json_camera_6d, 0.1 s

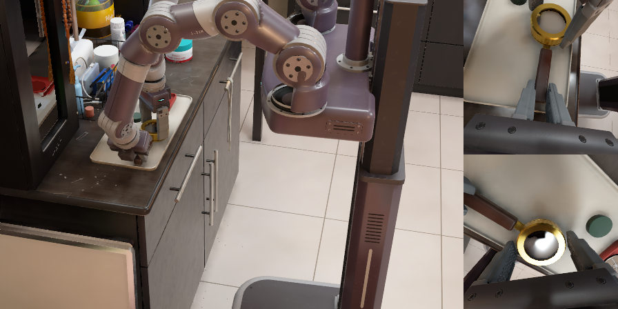R -207 -75 2071, -1 82 58, -54 -49 68, 83. L -236 0 1971, 13 34 93, 97 14 -18, 21. Base. Camera 1164, 2 -82 -58
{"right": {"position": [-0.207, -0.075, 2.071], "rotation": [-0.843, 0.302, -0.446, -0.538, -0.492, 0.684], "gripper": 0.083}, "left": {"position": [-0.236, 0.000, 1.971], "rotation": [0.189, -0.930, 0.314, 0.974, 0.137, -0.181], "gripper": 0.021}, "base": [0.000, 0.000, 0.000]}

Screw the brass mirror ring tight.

{"right": {"position": [-0.207, -0.077, 2.071], "rotation": [-0.534, 0.483, -0.694, -0.845, -0.317, 0.430], "gripper": 0.083}, "left": {"position": [-0.236, 0.000, 1.971], "rotation": [0.187, -0.931, 0.312, 0.974, 0.135, -0.181], "gripper": 0.000}, "base": [0.000, 0.000, 0.000]}
